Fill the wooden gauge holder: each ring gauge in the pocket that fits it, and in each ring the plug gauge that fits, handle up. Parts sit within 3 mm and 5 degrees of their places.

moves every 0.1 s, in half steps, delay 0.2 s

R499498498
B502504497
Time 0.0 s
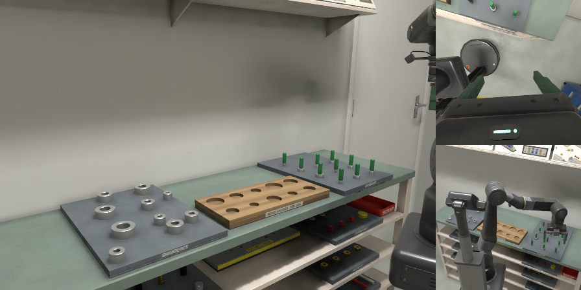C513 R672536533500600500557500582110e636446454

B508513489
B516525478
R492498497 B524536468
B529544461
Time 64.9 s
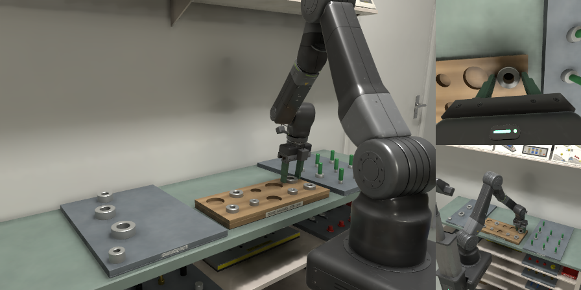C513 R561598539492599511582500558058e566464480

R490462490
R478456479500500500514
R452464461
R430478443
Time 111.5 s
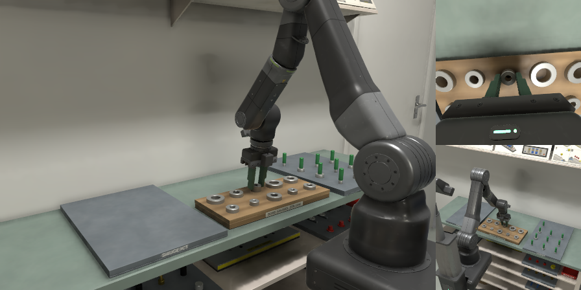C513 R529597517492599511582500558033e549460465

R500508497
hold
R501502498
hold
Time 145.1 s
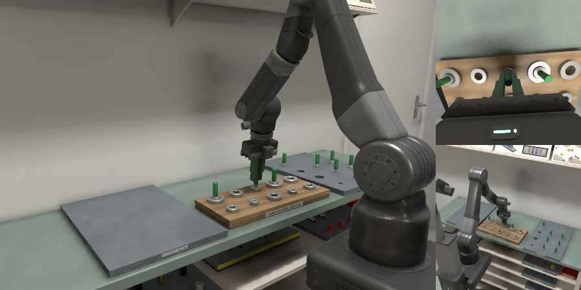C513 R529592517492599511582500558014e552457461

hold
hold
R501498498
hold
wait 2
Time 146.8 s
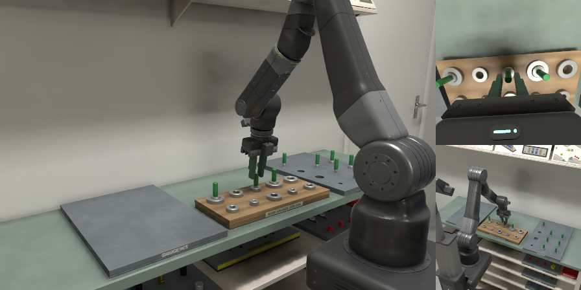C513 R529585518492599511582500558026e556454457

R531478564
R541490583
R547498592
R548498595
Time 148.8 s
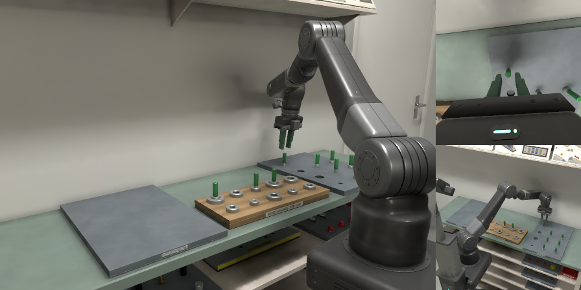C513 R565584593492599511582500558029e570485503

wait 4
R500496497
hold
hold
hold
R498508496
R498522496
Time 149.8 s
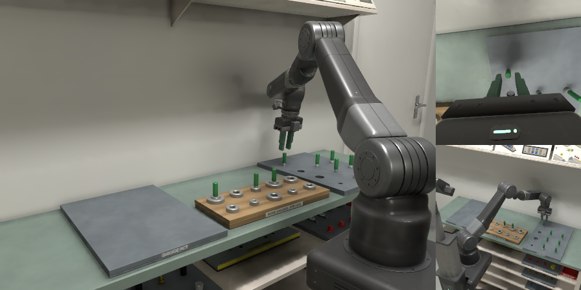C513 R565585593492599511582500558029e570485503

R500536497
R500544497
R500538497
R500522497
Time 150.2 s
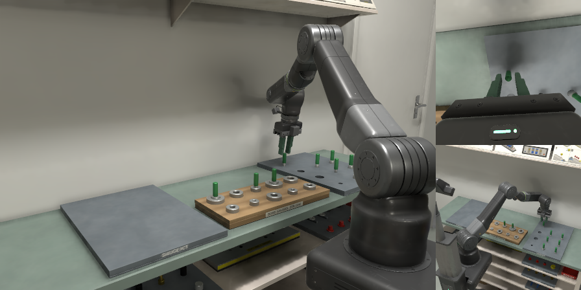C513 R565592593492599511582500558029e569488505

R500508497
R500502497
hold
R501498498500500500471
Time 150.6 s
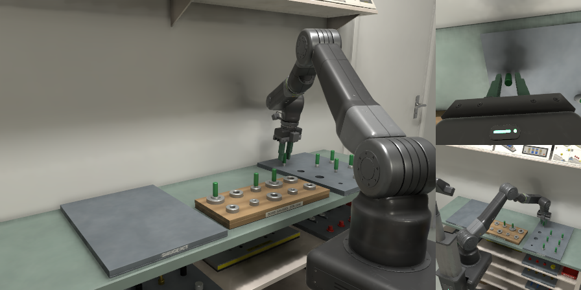C513 R565595593492599511582500558029e569490506

hold
hold
hold
hold
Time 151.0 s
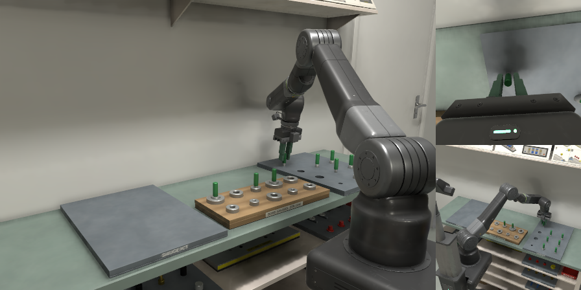C513 R565595593492599511582500558014e569490506

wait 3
R500488497
R500478497
R500466497
R499458494
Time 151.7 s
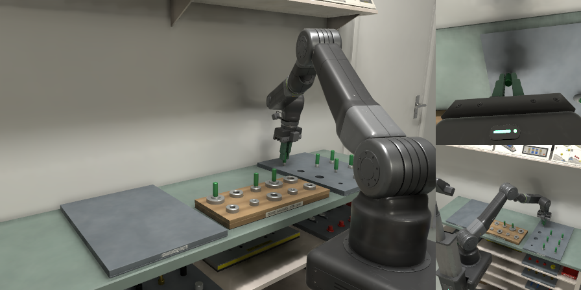C513 R565593593492599511582500558014e569489506

R498450482
R497448463
R494458437
R491474413
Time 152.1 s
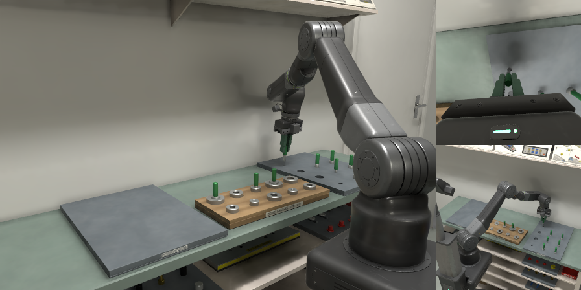C513 R565583588492599511582500558014e570482501

R489486399
R489494394
R490498393
R489498391
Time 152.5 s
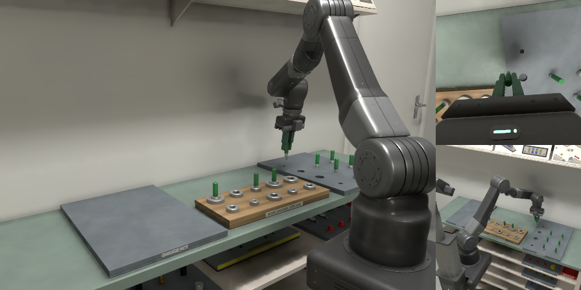C513 R563580570492599512582500558014e569469487

R488498393
R488498393
R490498393
R490498393
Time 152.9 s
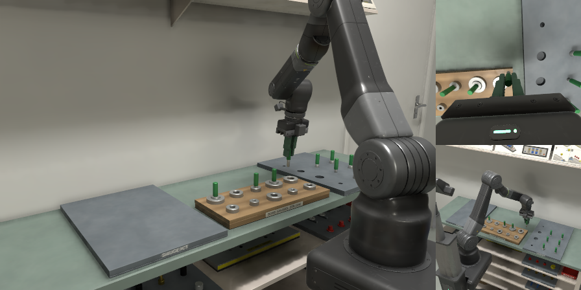C513 R560581547492599511582500558014e569459473

R489498394
R489498399
R490500410
R494504422
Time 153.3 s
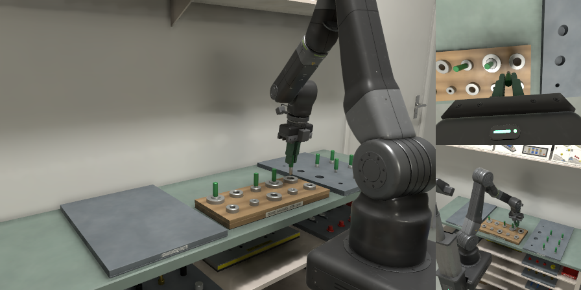C513 R558580525492599511582500558014e569452459

R496512440
R496518458
R497518476
R500514490
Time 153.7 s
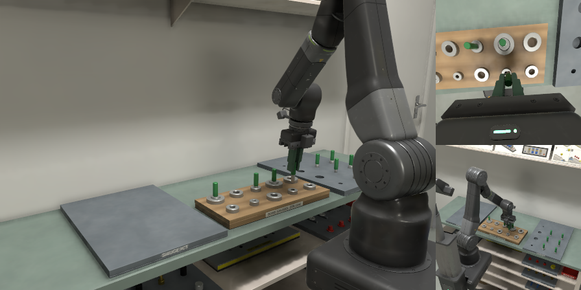C513 R557583512492599511582500558014e569449452

R500508497
R500502500
hold
hold
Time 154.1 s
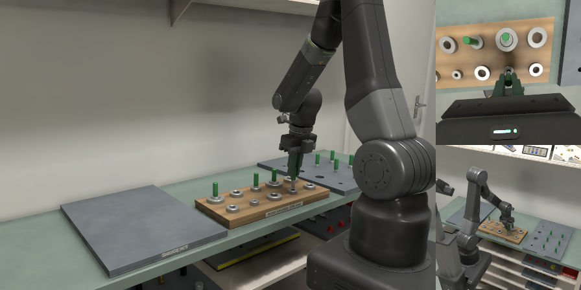C513 R557585511492599511582500558014e569450453

hold
hold
R500500500
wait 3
R501502498
R500506500
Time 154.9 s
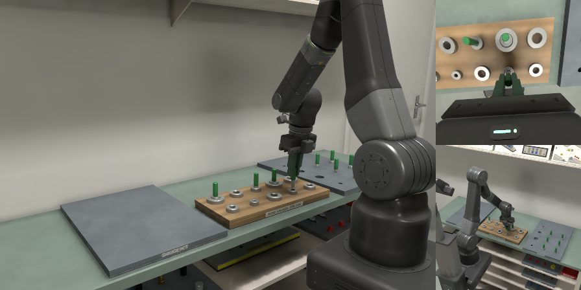C513 R557585511492599511582500558014e568450454

R500508500
R500508500
R500508497
R500510497
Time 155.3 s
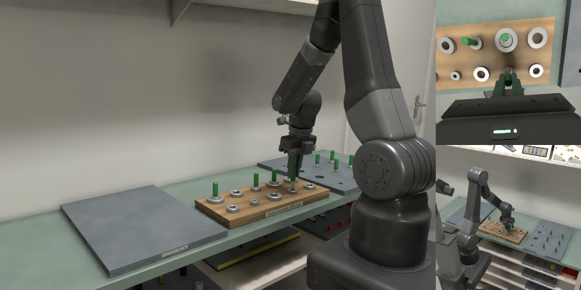C513 R556587511492599511582500558014e568451455

R501510498
R500510500
R501508498
R500508497
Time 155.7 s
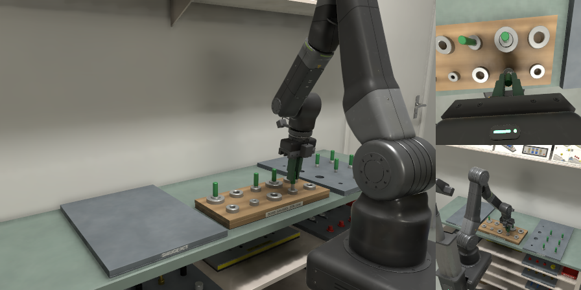C513 R556589511492599511582500558014e567452457

R500508497
R500508500
R500510500
R501510498
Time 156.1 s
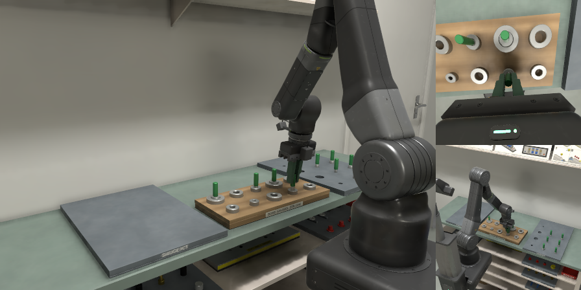C513 R556591511492599511582500558014e566453459

R501506498
R501498498
hold
hold
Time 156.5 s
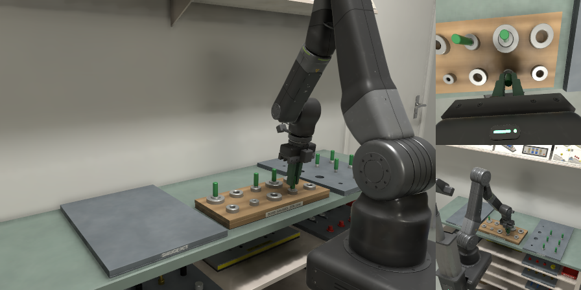C513 R556592511492599511582500558014e565453460

hold
hold
hold
R500500497500500500512
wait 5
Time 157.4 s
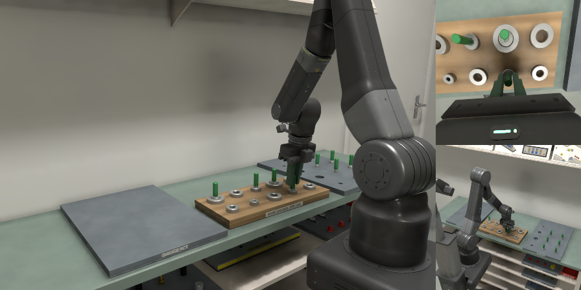C513 R556592511492599511582500558026e565453460

R500498500
R500490500
R501478498
R501460498
R503446500502500501503
R519446508
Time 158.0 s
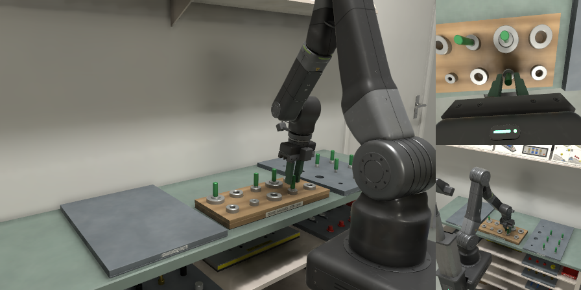C513 R556588511492599511582500558026e567451456

R537458521
R559476537
R579490551
R592496558
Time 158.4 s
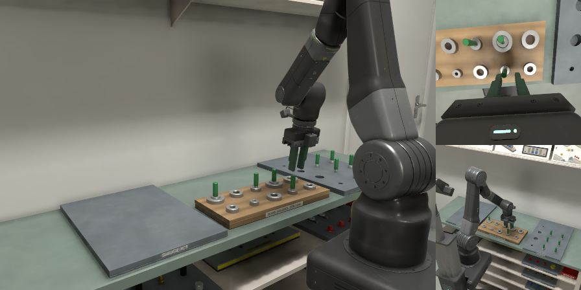C513 R562579515491599512582500558029e573448451

R596498558
R594500557
R593500559500500497500
R595500560
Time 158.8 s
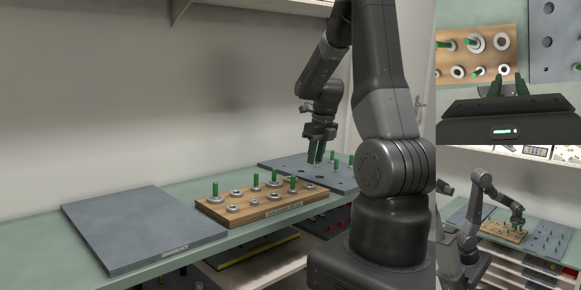C513 R581578527491599511582501558029e581451460

R596500558
R594500557
R592498558
R583502552
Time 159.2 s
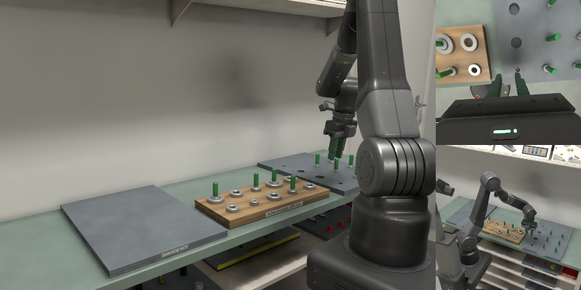C513 R602579540491599511582501558029e589456471

R574506545
R557514533
R541522525
R522524513
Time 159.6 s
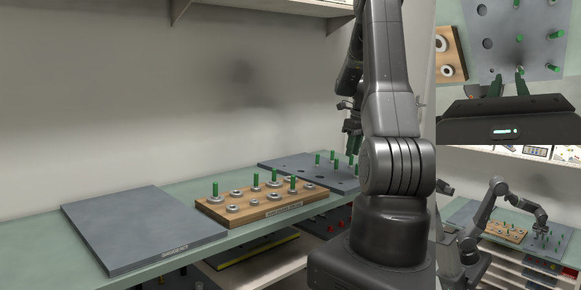C513 R619580551492599511582501558029e597462480

R509520504
hold
R500502497
hold
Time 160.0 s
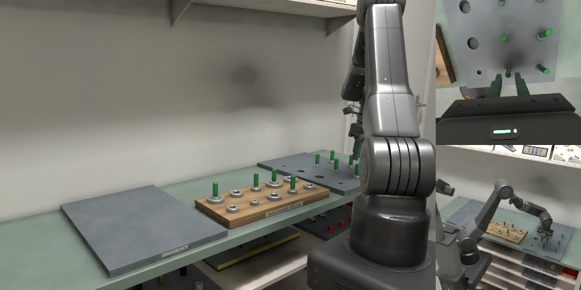C513 R623585554492599511582500558029e599465483

hold
R498510499
R497522498
R498538496
R500544497
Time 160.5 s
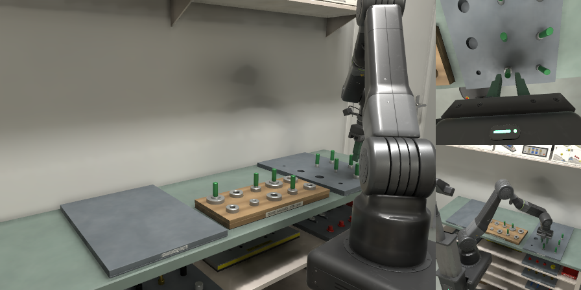C513 R623586554492599511582500558029e599466485

R501538498
R500524497
R500510497
hold
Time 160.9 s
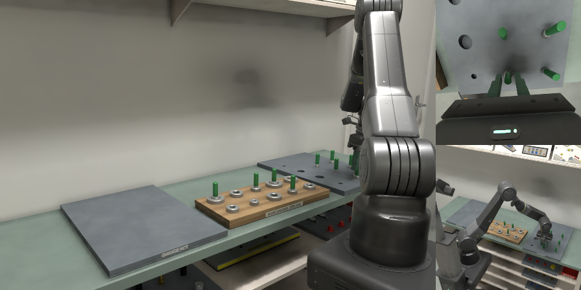C513 R623595554492599511582500558029e600470489

hold
R500498497500500500471
hold
hold
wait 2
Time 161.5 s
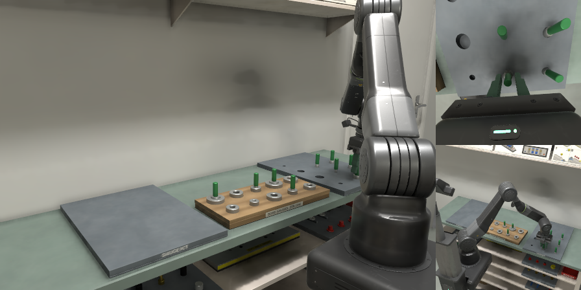C513 R623596554492599511582500558029e600470489

hold
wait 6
R500488497
R500476497
R498462496
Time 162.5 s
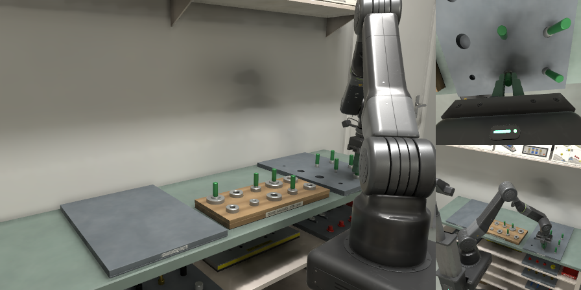C513 R623595554492599511582500558014e600470489

R495456497
R480448493
R461450489
R434460483
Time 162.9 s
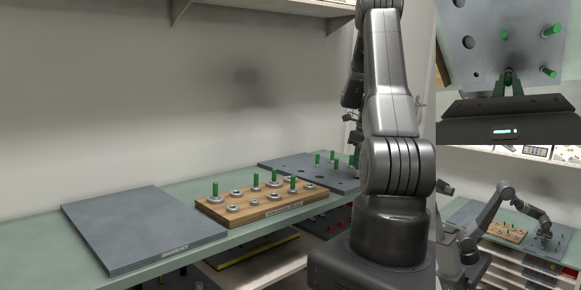C513 R623588553492599511582500558014e598465484

R410476478
R395488475
R393496475
R394498474
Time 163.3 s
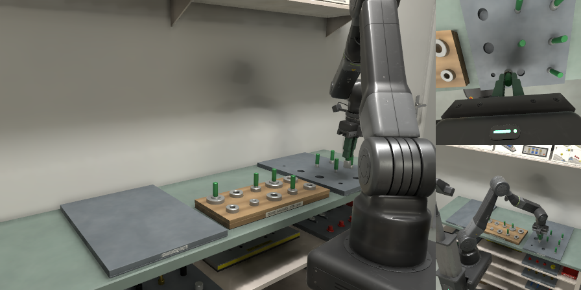C513 R604581549492599511582500558014e589460477

R394498474
R394498474502500501500
R398498474
R409500477
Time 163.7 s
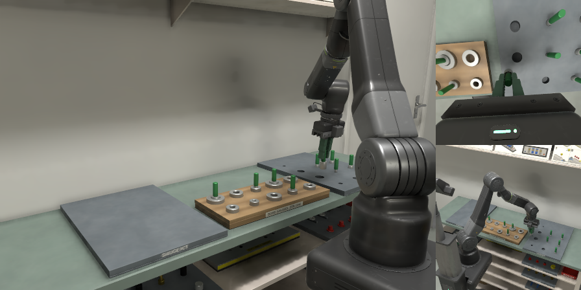C513 R581581544492599511582500558014e578457472

R419500479
R437508482
R456516486
R477518494
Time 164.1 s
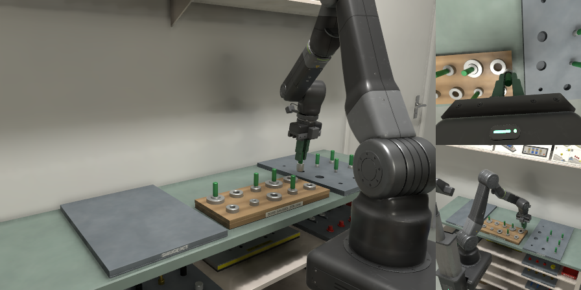C513 R565581540492599511582500558014e571456469

R492514497
hold
hold
hold
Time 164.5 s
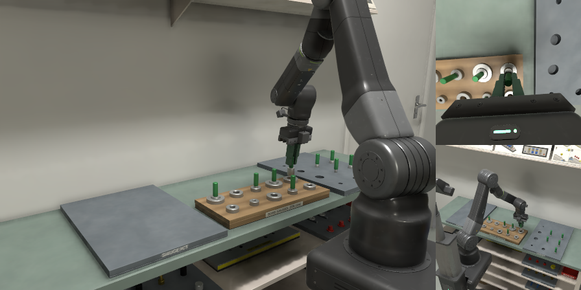C513 R561585539492599511582500558014e569458471

hold
R500500497
R500504497
R500506497
R500508497
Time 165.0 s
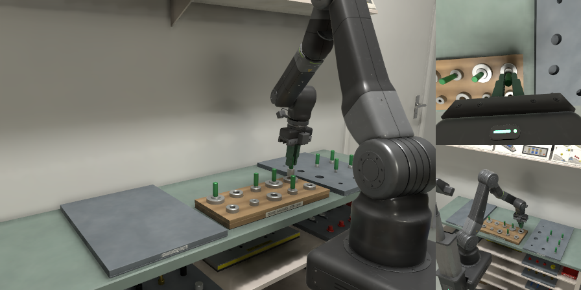C513 R561586539492599511582500558014e569458471

R501508496
R502508497
R501508498
R501508498
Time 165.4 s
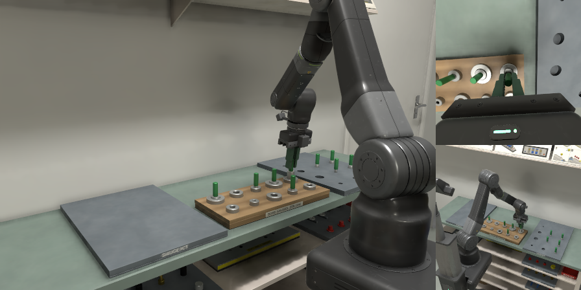C513 R561588539492599511582500558014e568459472

R500508497
R500508497
R500508497
R500508497
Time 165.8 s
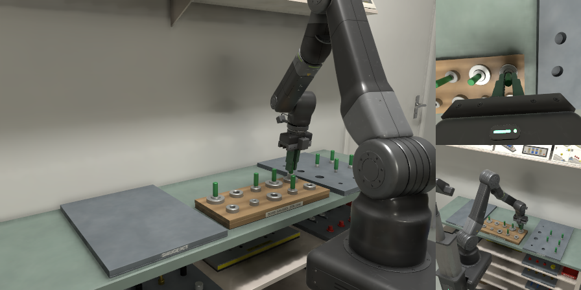C513 R561590539492599511582500558014e568460474

R501508498
R501508498
R500506497
R500504497
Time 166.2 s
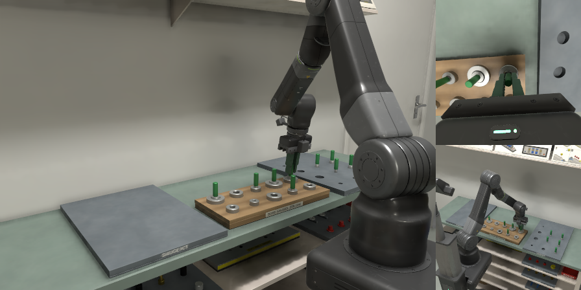C513 R561592539492599511582500558014e567461476

hold
hold
R500498497
hold
hold
hold
R501498498500500500512
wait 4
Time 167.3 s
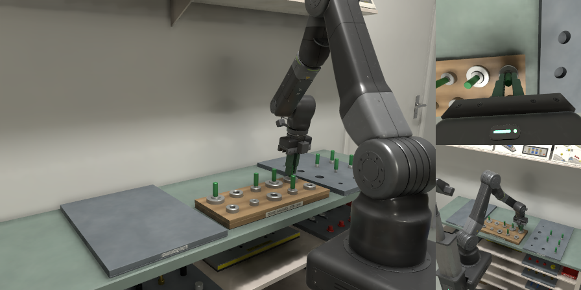C513 R561593539492599511582500558014e567461476

hold
R500496497
R500488497
R500474497
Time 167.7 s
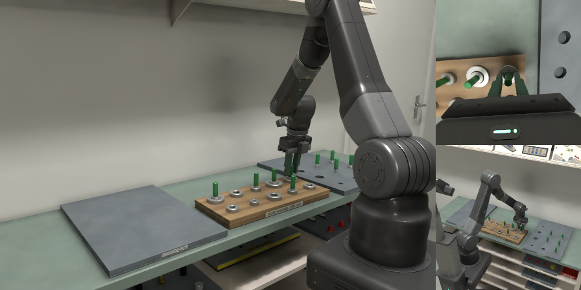C513 R561592539492599511582500558026e567461476

R500454497
R506444499500500500503
R517448507
R535460520
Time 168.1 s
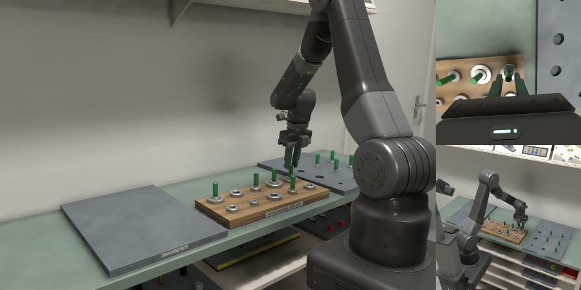C513 R561584539492599511582500558026e569457470

R556476535
R574488548
R585496553
R588498555
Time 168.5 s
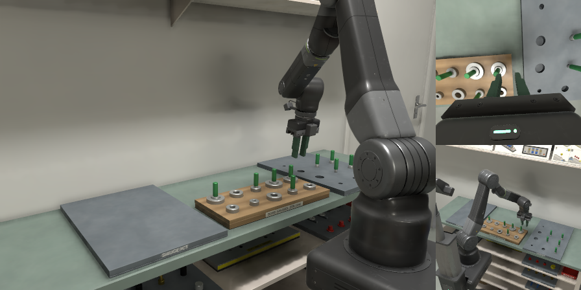C513 R572578547492599511582500558029e575457472

R588500555
R588500555
R587498554
R582500551
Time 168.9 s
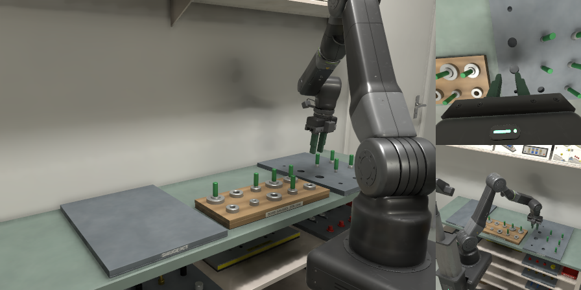C513 R591579559492599511582501558029e583463481

R572504544
R559512534
R541520525
R526522516
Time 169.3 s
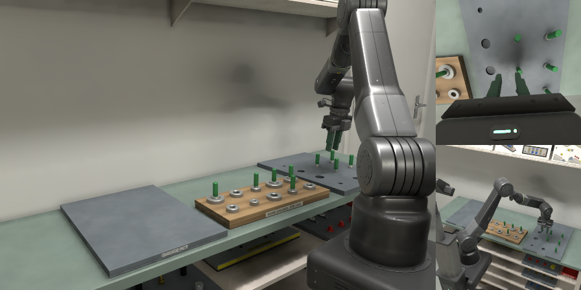C513 R607580569492599511582501558029e590469489

R513518506
R504512501
hold
R500500497
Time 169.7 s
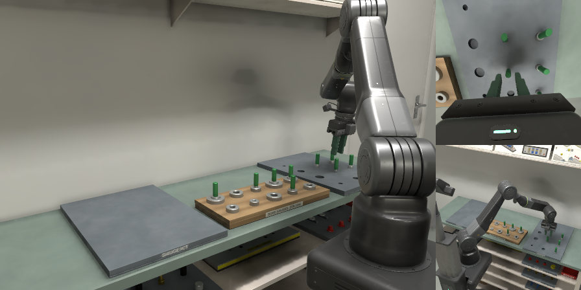C513 R610584572492599511582500558029e592472492

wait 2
R500508497
R500522497
R500538497
R500544497
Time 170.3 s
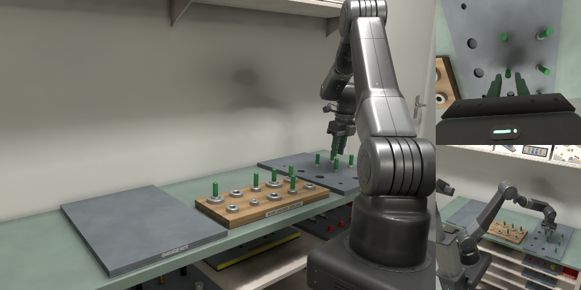C513 R610586571492599511582500558029e592473494

R500538497
R500524497
hold
hold
